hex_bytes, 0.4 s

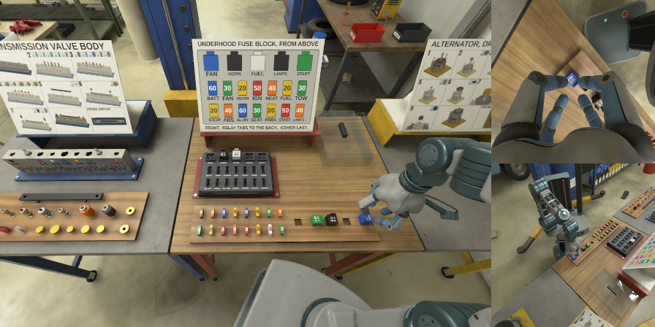R 377 574 241, 0 100 0, -100 0 -2, 33, tips 0 -26 158, 25 0 157, 0 26 158, -26 0 158. Base. Head 29 54. Camera 676, 0 81 58, 100 0 0

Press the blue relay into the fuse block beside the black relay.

8007FF852800800800CB2800800800800800800800800800800800800800800800800800
